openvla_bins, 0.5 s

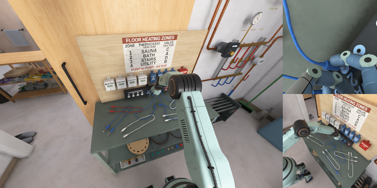R 120 9 949, -13 42 90, -28 -88 38, 20, tips 0 28 100, 13 2 134, -13 2 133. Base. Camera 685, 0 -75 -66

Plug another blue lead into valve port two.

125 123 133 128 128 128 9 128 128 128 128 128 128 128 128 128 128 128 128
